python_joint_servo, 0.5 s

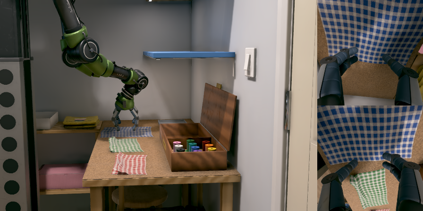R joints -43 18 54 25 -100 43, 361 101 43, 5 0 -100, 100 -2 5, 57, tips 0 -38 146, 12 36 147, -12 37 146. L joints 12 -2 80 -8 -115 -14, 363 292 43, 5 -1 -100, -100 2 -5, 57, tips 0 38 146, 12 -36 147, -12 -36 147. Torso joints 792. Base. Camera 364 -1769 410, 8 99 -14, 100 -8 -1
right.servo_j([-0.756, 0.316, 0.949, 0.444, -1.746, 0.745])
right.gripper.move(0.057)
right.move_thumb(0.000, -0.038, 0.146)
right.move_index(0.012, 0.036, 0.147)
right.move_middle(-0.012, 0.037, 0.146)
left.servo_j([0.205, -0.040, 1.404, -0.141, -2.000, -0.243])
left.gripper.move(0.057)
left.move_thumb(0.000, 0.038, 0.146)
left.move_index(0.012, -0.036, 0.147)
left.move_middle(-0.012, -0.036, 0.147)
torso.move(0.792)
base.move(0.000, 0.000, 0.000)

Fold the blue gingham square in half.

right.servo_j([-0.749, 0.419, 0.745, 0.464, -1.689, 0.696])
right.gripper.move(0.058)
right.move_index(0.012, 0.037, 0.147)
left.servo_j([0.225, 0.025, 1.289, -0.167, -1.987, -0.260])
left.move_index(0.012, -0.037, 0.147)
left.move_middle(-0.012, -0.037, 0.147)
